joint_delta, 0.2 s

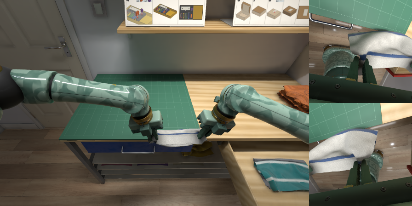R joints 65 50 -65 111 111 -100 86, 444 -188 919, -1 27 -96, 0 -96 -27, 6. L joints 100 20 -110 101 110 -65 97, 441 4 917, -1 -27 -96, 1 -96 27, 11. Torso joints 329. Base. Head 0 43. Camera 152 1 1371, 73 0 -68, 0 -100 0

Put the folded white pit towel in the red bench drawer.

R500501500501500500501500 L501500499501500499502497 B497459501 E500500
